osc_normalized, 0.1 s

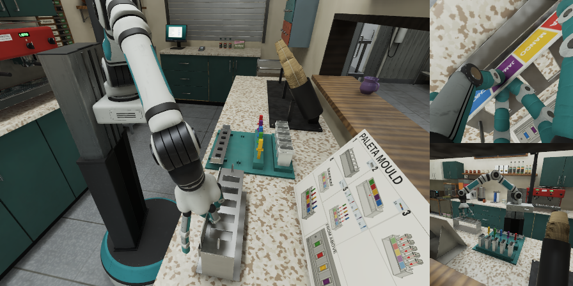R 397 -519 119, 20 19 -96, 94 -30 14, 2, tips 0 -7 144, 89 -29 145, 7 8 145, -5 8 145, -89 -29 145. Base. Camera 403 -874 561, 3 84 -54, 100 -4 0

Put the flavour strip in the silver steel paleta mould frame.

[0.000, 0.000, 0.000, 0.000, 0.000, 0.000, 0.96, 0.000, 0.000, 0.000, 0.000, 0.000, 0.000, 0.000, 0.000, 0.000, 0.000, 0.000, 0.000, 0.000, 0.000, 0.000, 0.000, 0.000, 0.000]
